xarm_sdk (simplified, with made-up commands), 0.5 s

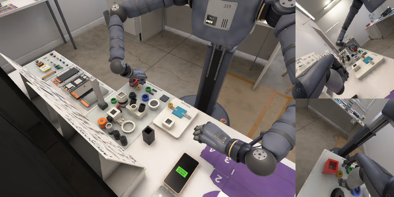R 411 -278 43, 0 0 -100, -96 27 0, 36, tips 15 21 124, 24 72 125, 7 72 125, -10 40 66, -21 39 60. L 571 167 147, -11 -49 -87, 18 85 -50, 0, tips 21 -44 80, 18 -47 124, 6 -44 74, -10 -40 66, -22 -39 60. Base. Camera 942 232 754, -50 -42 -75, -59 80 -5
right.set_servo_cartesian([410.6, -278.4, 42.8, 179.8, -0.1, -105.8])
right.set_gripper_position(318)
right.move_thumb(15.4, 21.3, 124.2)
right.move_index(23.6, 72.0, 125.4)
right.move_middle(6.5, 72.3, 125.3)
right.move_ring(-9.9, 40.0, 66.3)
right.move_little(-21.2, 39.1, 59.5)
left.set_servo_cartesian([571.5, 167.0, 146.8, -149.9, -0.3, 167.9])
left.set_gripper_position(0)
left.move_thumb(21.2, -43.9, 80.4)
left.move_index(17.6, -46.8, 124.2)
left.move_middle(5.9, -43.7, 74.3)
left.move_ring(-9.7, -40.2, 66.0)
left.move_little(-22.4, -38.9, 59.9)
base.move(0.0, 0.0, 0.0)

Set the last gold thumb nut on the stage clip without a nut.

right.set_servo_cartesian([411.4, -277.7, 28.7, 179.8, -0.2, -105.8])
right.set_gripper_position(273)
right.move_thumb(15.4, 25.3, 124.2)
right.move_index(23.6, 68.0, 125.4)
right.move_middle(6.5, 68.3, 125.2)
right.move_ring(-10.3, 40.2, 66.1)
right.move_little(-21.3, 39.2, 59.0)
left.set_servo_cartesian([571.5, 166.9, 146.8, -150.0, -0.3, 167.9])
left.move_thumb(21.7, -44.6, 81.1)
left.move_index(17.4, -48.1, 125.0)
left.move_middle(5.9, -43.4, 74.2)
left.move_ring(-9.8, -40.3, 66.2)
left.move_little(-22.2, -39.0, 60.5)
